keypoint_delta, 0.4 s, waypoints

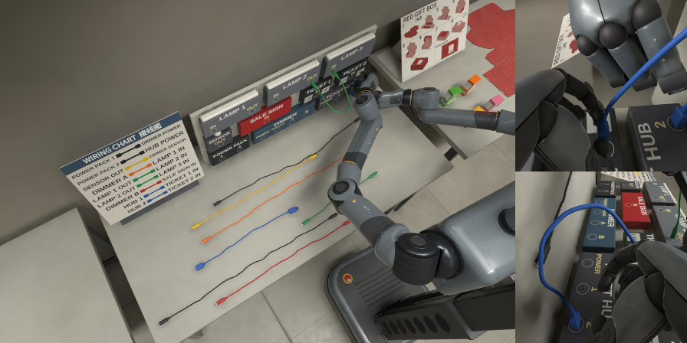R 458 1194 898, -48 57 66, -87 -23 -44, 15, tips 17 25 107, 26 67 109, 6 44 75, -13 41 67. L 394 1126 928, -37 57 73, -80 21 -57, 5, tips 17 -30 107, 25 -58 109, 6 -45 64, -14 -43 56. Base. Camera 1279, 0 90 43, 100 0 0

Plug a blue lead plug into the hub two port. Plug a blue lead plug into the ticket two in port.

R500500500504501502496499498t500499500i500500500m500500500r500500499 L496500506505500502497502497t503489495i499511493m500500500r500500500 B500500500
